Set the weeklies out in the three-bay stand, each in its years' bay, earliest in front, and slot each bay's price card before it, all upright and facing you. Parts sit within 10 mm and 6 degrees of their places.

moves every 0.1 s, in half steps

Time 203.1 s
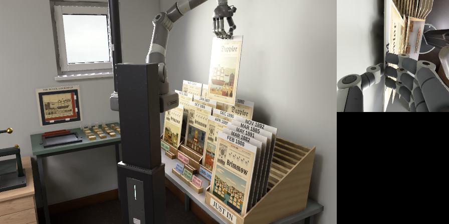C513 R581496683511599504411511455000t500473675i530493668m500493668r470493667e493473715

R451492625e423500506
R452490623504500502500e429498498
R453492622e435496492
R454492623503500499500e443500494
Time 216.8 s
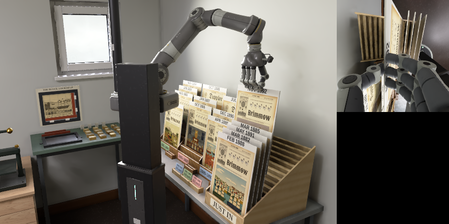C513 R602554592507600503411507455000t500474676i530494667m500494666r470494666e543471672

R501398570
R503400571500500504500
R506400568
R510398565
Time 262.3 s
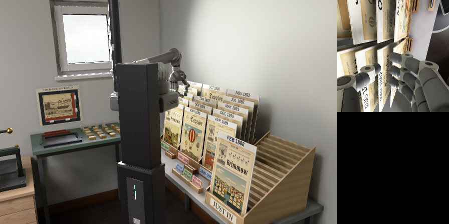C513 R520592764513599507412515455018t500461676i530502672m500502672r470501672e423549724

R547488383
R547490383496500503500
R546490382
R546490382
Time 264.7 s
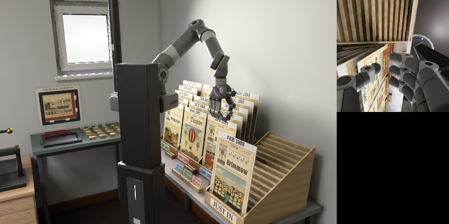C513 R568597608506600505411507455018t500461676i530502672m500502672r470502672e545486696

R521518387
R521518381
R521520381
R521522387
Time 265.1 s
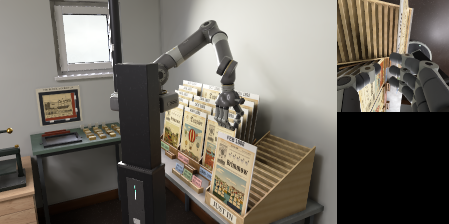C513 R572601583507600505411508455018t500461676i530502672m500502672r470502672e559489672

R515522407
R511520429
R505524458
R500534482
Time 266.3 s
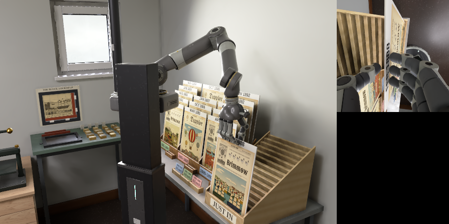C513 R573612570507600504411508456018t500461676i530502672m500502672r470502672e568498655

hold
Rt500514500i500491493m500491493r500490493
Rt500521498i500486491m500486491r500485491
Rt500525495i500486491m500487491r500486491
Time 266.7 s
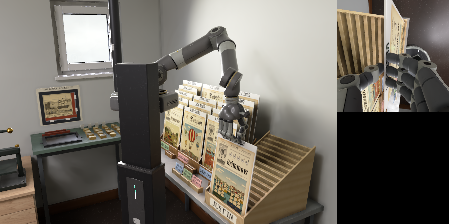C513 R573612570507600504411508456000t500472675i530494667m500494667r470494667e569498656

Rt500525493i500487491m500487491r500487491
Rt500527490i500486490m500486490r500486490
Rt500527489
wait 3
R504480502
R505458503
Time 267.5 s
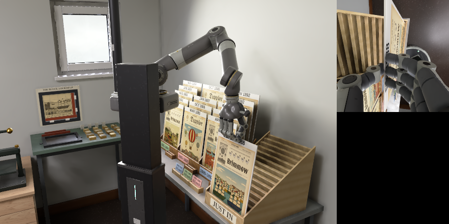C513 R574610570507600503411508455000t500473676i530493667m500493667r470493667e568497656

R507442504
R507432504
R509424504
R508418506
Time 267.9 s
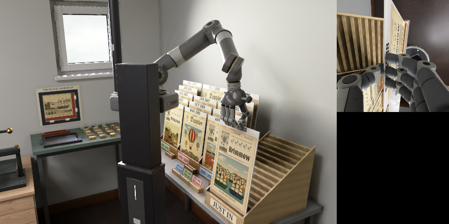C513 R576594571508600503411508455000t500473676i530493667m500493667r470493667e563489660

R506424519e471464526
R504430536e468468538
R502426559503500499500e455464558
R501416579
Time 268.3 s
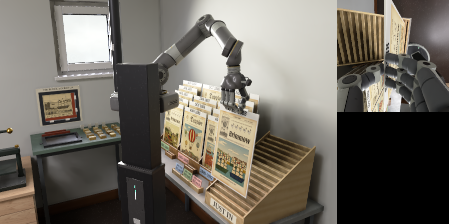C513 R577577581508600504411509456000t500473676i530493666m500493667r470493667e554481669

R500412589
R499412596
R498416597
R500416598502498501500
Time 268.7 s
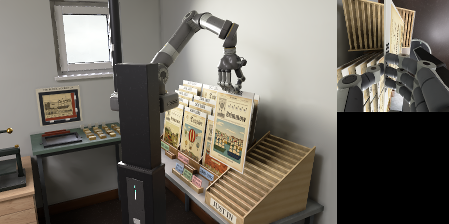C513 R576558602509600503411509456000t500473676i530493667m500493667r470493667e538474688

R498418602
R496424606
R498426606
R497426608
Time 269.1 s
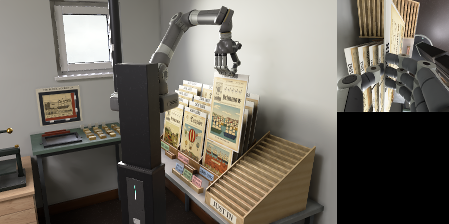C513 R576541625509600503411510455000t500473676i530493667m500493667r470493667e520474705

R498426606
R498426606
R498426606
R498426606
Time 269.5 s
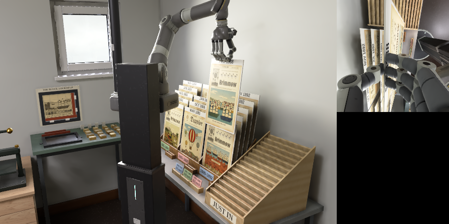C513 R575524648509600503411510455000t500473676i530493667m500493667r470493667e504477715

R497426608
R497426608
R499428609
R499428609
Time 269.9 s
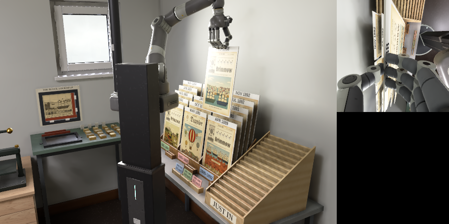C513 R574508672509600503411509455000t500473676i530493667m500493667r470493667e492477718

R497426608501500503500
R497426608500500504500e465468471
R496428610e467454454
R498432611500500504500e477450444
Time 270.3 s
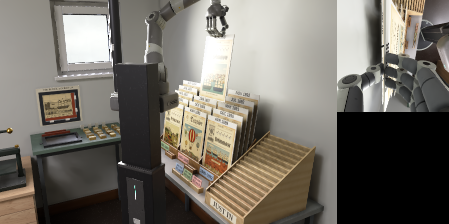C513 R573492696507600502411507456000t500473676i530493666m500493667r470493667e484471713

R500442616e492456445
R504454623e507466454
R506476626e519482476
R509500625503498499500e525506508
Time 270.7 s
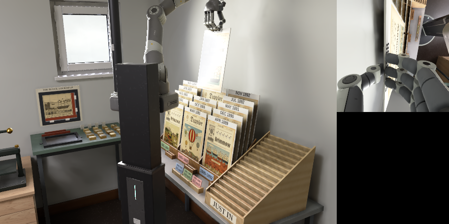C513 R574484722506600502411506456000t500473676i530493666m500493667r470493667e485464704

R510526610504498497500
R510546588504500496500
R505552554505500494500
R500544522
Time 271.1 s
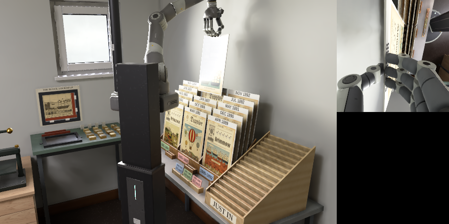C513 R575493738508600503411509455000t500473676i530493667m500493667r470493667e486472714

R500524504
hold
R503502499
R500500500501500498500
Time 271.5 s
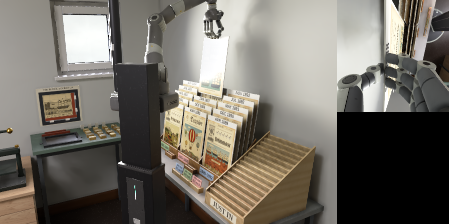C513 R575496739509599505411510455000t500473676i530493666m500493667r470493667e484474716

hold
hold
hold
R501500498
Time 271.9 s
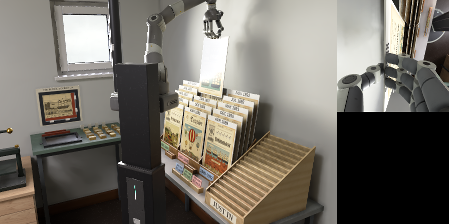C513 R575496739510599505411511455000t500473676i530493666m500493667r470493667e484474716

R497510496
R493530496
R488556496
R483582494
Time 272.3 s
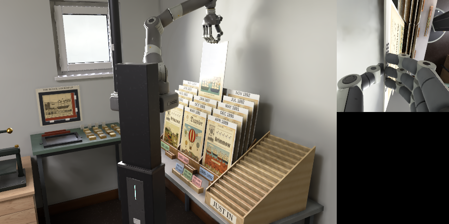C513 R574503738510599505411511455000t500473676i530493666m500493667r470493667e480478720

R479600492
R476608490497500501500
R474608494496500500500
R472606502495500497500
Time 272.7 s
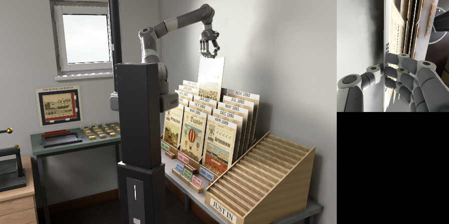C513 R568529736510599503411510455000t500473676i530493666m500493667r470493667e470492730

R470600505493500496500
R470592505493500496500
R475584505493500496500
R479576503
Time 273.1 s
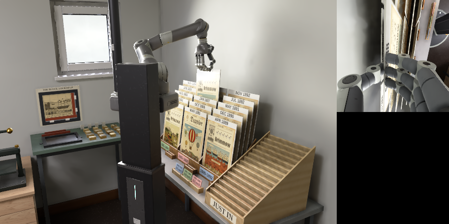C513 R562550738513599499411511455000t500473676i530493666m500493667r470493667e461510737

R485564499496500500500
R490552497
R494538499500500500500
R495524502
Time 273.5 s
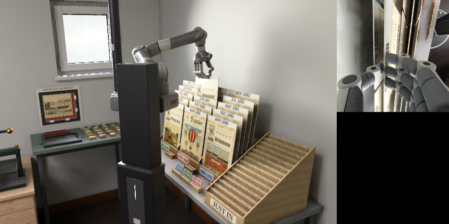C513 R560561738513599498412510455000t500473676i530493667m500493667r470493667e457520739

R492514507501500498500
R488506514502500496500
R491506513502500496500
R497512505503500495500
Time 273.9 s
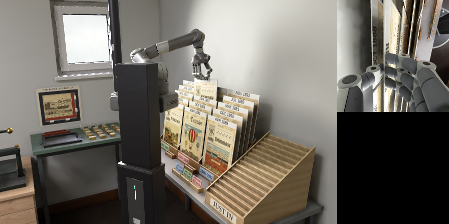C513 R558563740515599499412513455000t500473676i530493666m500493667r470493667e454524739

R504520500504500496500
R505526498504500496500
R505528494504498497500
R505530489504500500500
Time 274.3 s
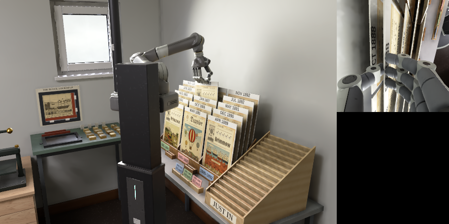C513 R559568739518598501413517454000t500473676i530493666m500493667r470493667e453531740

R505530485506500501500
R504532482506500501500
R502532483
R500532482504500502500
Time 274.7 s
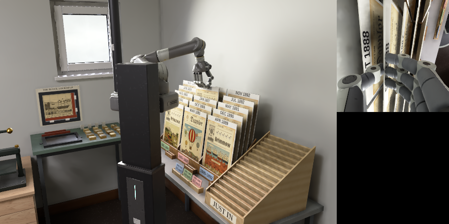C513 R560576736517598504412517455000t500473676i530493666m500493666r470493667e454534740

R498530481504500502500
R500528482504500502500
R499528484504500502500
R498528486e504522502
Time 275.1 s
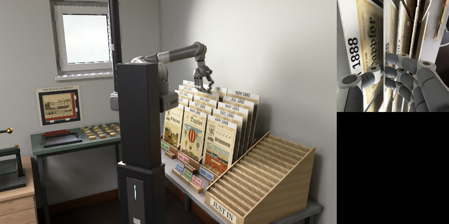C513 R560583732515599507412517456000t500473676i530493666m500493667r470493667e454537741

R499518488503500499500
R500506496
R499500497500500500500
hold
R500500500
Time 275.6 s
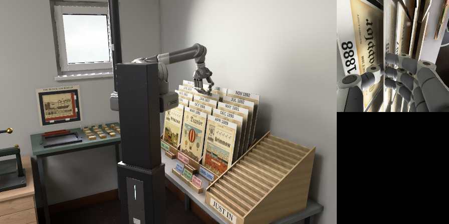C513 R560585731516598508412518456000t500473676i530493666m500493666r470493667e454539741

Rt500482499i500508506m500508506r500508506
Ri500511507m500511507r500511507
Rt500482499i500514508m500514508r500514508
Rt500487500i500510506m500510506r500510506
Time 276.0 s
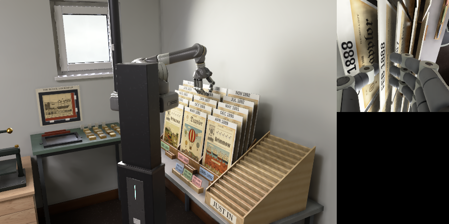C513 R560585731516598508412518456020t500459675i530502672m500502673r470502673e454539741

Rt500498500i500501501m500501501r500501501
Rt500504501i500497499m500497499r500497499
Rt500506501
Rm500497498r500497498
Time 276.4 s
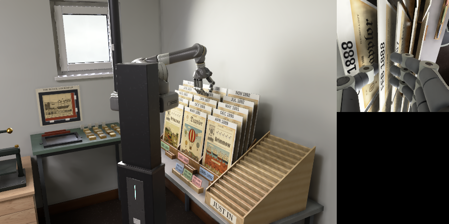C513 R560585731516598508412518456021t500459676i530503673m500503674r470503674e454540741

Rt500503500i500499499
Ri500499499
Rt500501500
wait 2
R502484501499500502500
R502464501
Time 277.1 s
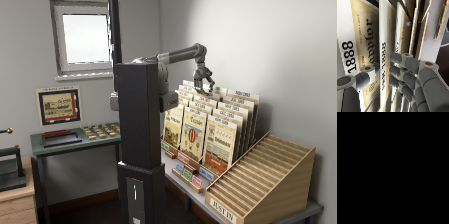C513 R560584731515599508412517456018t500461676i530502672m500502672r470502672e455538741

R496448498497500505500
R491442496496500509500
R490450493496500509500
R490462493496500509500
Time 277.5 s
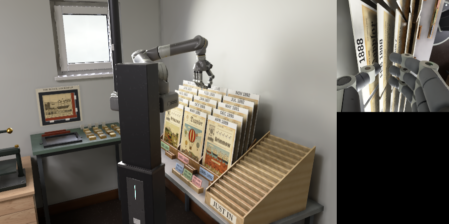C513 R558572730510599505411511455018t500461676i530502672m500502672r470502672e456525740

R493480496
hold
hold
B499500500
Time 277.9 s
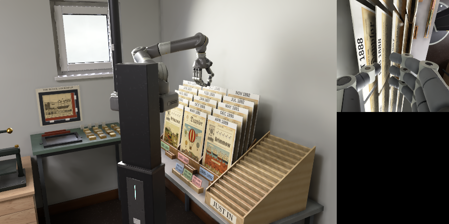C513 R557570730508600504411509455018t500461676i530502672m500502672r470502672e456522739

B492500500
B478500500
B463500500
B452500500
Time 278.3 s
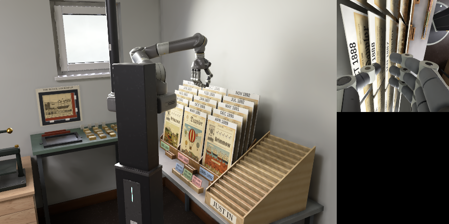C513 R553570723507600504411508455018t500461676i530502672m500502672r470502672e452522731

B446500500
B444500500
R500500500 B447500500
B455500500
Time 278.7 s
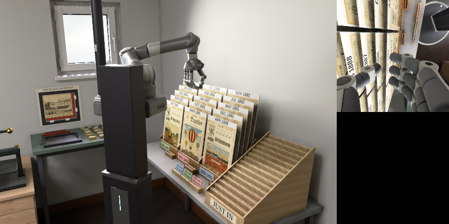C513 R540570702508600504411509455018t500461676i530502672m500502672r470502672e439522711

B466500500
B481500500
hold
hold
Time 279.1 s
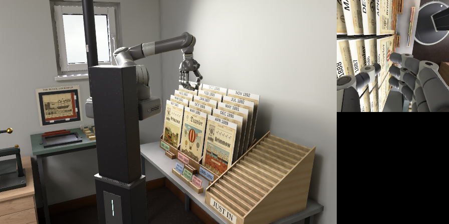C513 R534570693508600505411509455018t500461676i530502672m500502672r470502672e434522703

hold
hold
hold
hold
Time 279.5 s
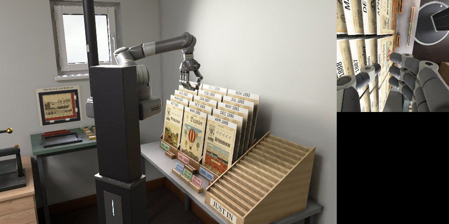C513 R535570694508600504411509455018t500461676i530502672m500502672r470502672e434522703

hold
R484508492
R465518480
R451540473
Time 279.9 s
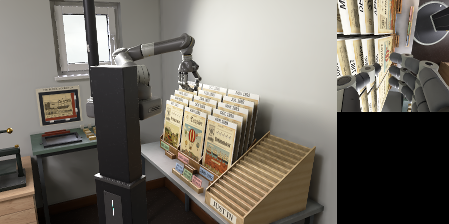C513 R531572692508600504411509455018t500461676i530502672m500502672r470502672e430523702

R445566472499500502500
R448590474
R458606477
R470616480
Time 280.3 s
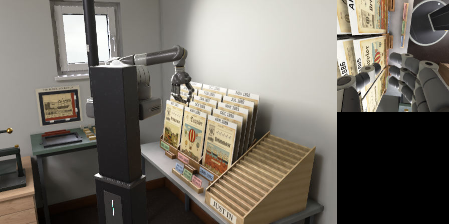C513 R520591686507600504411508455018t500461676i530502672m500502672r470502672e419538700

R478618487
R485620490
R491620491
R493620492e490566479
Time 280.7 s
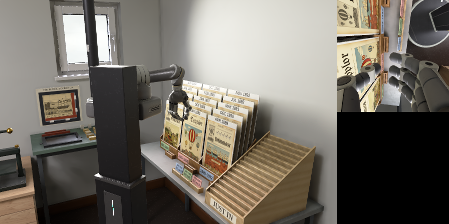C513 R516618684507600503411508455018t500461676i530502672m500502672r470502672e415562696

R495622493500500500500e487516489
R494622495e492504494
R493620496e503500499
R495620497e509500504
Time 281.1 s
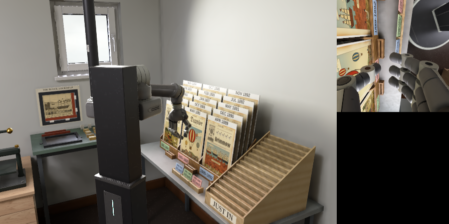C513 R515645682506600503411507455018t500461676i530502672m500502672r470502672e414565695

R495622497e517506506
R495620497e527500513
R495616497e534500517
R494602499e537504516
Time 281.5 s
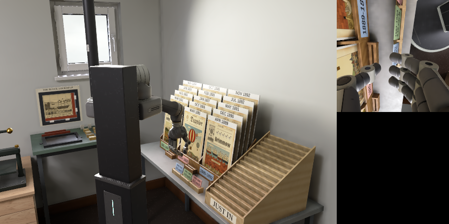C513 R514672681506600503411507455018t500461676i530502672m500502672r470502672e420566697

R492584498e527512509
R491562500e519506507
R492544498501500498500e518496509
R494532499e512502504
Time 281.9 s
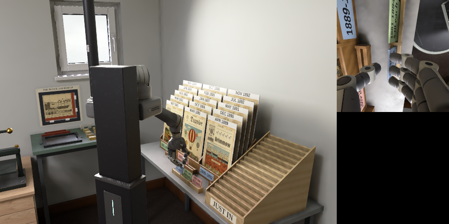C513 R512687680507600503411508455018t500461676i530502672m500502672r470502672e426567700

R494524499e501508498
R496514498
hold
hold
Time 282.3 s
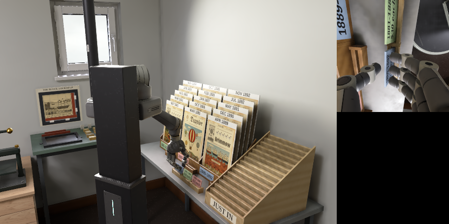C513 R512691680507600504411508455018t500461676i530502672m500502672r470502672e426569699

hold
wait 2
R500498500
hold
hold
